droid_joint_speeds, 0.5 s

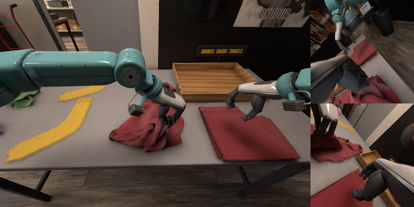R joints 108 78 -84 128 79 -67 33, 472 -281 979, 0 0 -100, 93 36 0, 44, tips 15 18 125, 21 76 126, 4 77 125. L joints 111 22 -94 106 95 -51 5, 446 -50 955, 0 0 -100, -18 98 0, 0, tips 15 -34 124, 21 -48 125, 4 -48 126. Torso joints 219. Base. Head 0 43. Camera 189 0 1277, 73 0 -68, 0 -100 0

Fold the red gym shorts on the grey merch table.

[-0.09, -0.21, 0.00, 0.00, 0.11, 0.14, -0.30, 0.62, 0.000, -0.002, 0.001, 0.000, -0.002, 0.000, 0.000, -0.005, -0.001, 0.15, 0.33, 0.03, 0.23, 0.06, -0.08, 0.16, 1.00, 0.000, 0.000, 0.000, 0.000, 0.000, 0.000, 0.000, 0.000, 0.000, 0.001, 0.000, 0.000, 0.000, 0.00, 0.00]
